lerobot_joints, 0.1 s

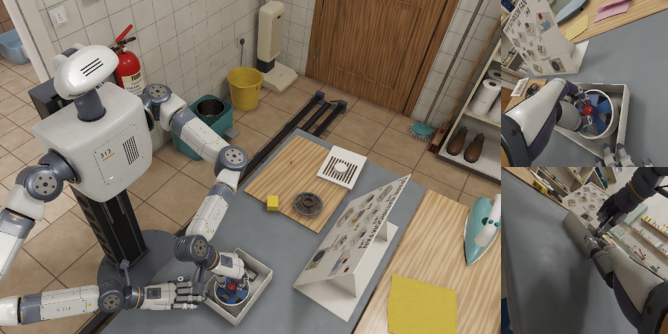R joints 32 66 -67 120 23 -15 35, 467 -156 -8, 30 29 -91, 64 64 42, 29, tips 55 104 74, 27 144 96, 4 152 102, -18 145 97, -40 123 85. L joints 75 0 -85 76 40 -105 110, 590 -46 68, 1 -1 -100, -76 -65 0, 18, tips 15 -29 125, 24 -62 126, 6 -63 125, -10 -41 66, -21 -39 59. Torso joints 667. Base. Camera 922 -442 1156, -39 56 -74, 81 58 2
{"right_j1.pos": 32.3, "right_j2.pos": 65.9, "right_j3.pos": -66.9, "right_j4.pos": 119.8, "right_j5.pos": 23.5, "right_j6.pos": -15.5, "right_j7.pos": 35.2, "right_grip.pos": 30, "right_thumb_x.pos": 55.2, "right_thumb_y.pos": 103.9, "right_thumb_z.pos": 74.2, "right_index_x.pos": 26.8, "right_index_y.pos": 144.0, "right_index_z.pos": 96.4, "right_middle_x.pos": 4.4, "right_middle_y.pos": 152.0, "right_middle_z.pos": 102.3, "right_ring_x.pos": -17.6, "right_ring_y.pos": 145.3, "right_ring_z.pos": 97.3, "right_little_x.pos": -40.2, "right_little_y.pos": 122.9, "right_little_z.pos": 84.9, "left_j1.pos": 75.1, "left_j2.pos": -0.1, "left_j3.pos": -84.9, "left_j4.pos": 75.7, "left_j5.pos": 39.9, "left_j6.pos": -105.1, "left_j7.pos": 110.4, "left_grip.pos": 19, "left_thumb_x.pos": 14.8, "left_thumb_y.pos": -28.9, "left_thumb_z.pos": 124.8, "left_index_x.pos": 24.4, "left_index_y.pos": -61.8, "left_index_z.pos": 126.2, "left_middle_x.pos": 5.9, "left_middle_y.pos": -63.0, "left_middle_z.pos": 125.3, "left_ring_x.pos": -9.7, "left_ring_y.pos": -40.5, "left_ring_z.pos": 65.7, "left_little_x.pos": -21.4, "left_little_y.pos": -39.0, "left_little_z.pos": 59.5, "t1.pos": 666.6, "forward.pos": 0.0, "left.pos": 0.0, "turn_left.pos": 0.0}

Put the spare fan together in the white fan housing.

{"right_j1.pos": 34.5, "right_j2.pos": 65.5, "right_j3.pos": -69.3, "right_j4.pos": 119.3, "right_j5.pos": 25.8, "right_j6.pos": -17.1, "right_j7.pos": 34.0, "right_grip.pos": 15, "right_thumb_x.pos": 56.1, "right_thumb_y.pos": 103.8, "right_thumb_z.pos": 74.2, "right_index_x.pos": 24.8, "right_index_y.pos": 141.5, "right_index_z.pos": 98.4, "right_middle_x.pos": 3.4, "right_middle_y.pos": 142.8, "right_middle_z.pos": 111.7, "right_ring_x.pos": -14.4, "right_ring_y.pos": 144.3, "right_ring_z.pos": 98.4, "right_little_x.pos": -40.7, "right_little_y.pos": 123.8, "right_little_z.pos": 84.4, "left_j1.pos": 75.2, "left_j2.pos": 0.6, "left_j3.pos": -85.5, "left_j4.pos": 76.8, "left_j5.pos": 39.7, "left_j6.pos": -103.8, "left_j7.pos": 108.2, "left_grip.pos": 2, "left_thumb_x.pos": 14.8, "left_thumb_y.pos": -30.0, "left_thumb_z.pos": 124.6, "left_index_x.pos": 24.1, "left_index_y.pos": -57.7, "left_index_z.pos": 125.8, "left_middle_x.pos": 6.4, "left_middle_y.pos": -60.6, "left_middle_z.pos": 125.3, "left_ring_x.pos": -9.8, "left_ring_y.pos": -40.7, "left_ring_z.pos": 65.7, "left_little_x.pos": -21.1, "left_little_y.pos": -39.5, "left_little_z.pos": 59.2, "t1.pos": 666.3, "forward.pos": 0.0, "left.pos": 0.0, "turn_left.pos": 0.0}
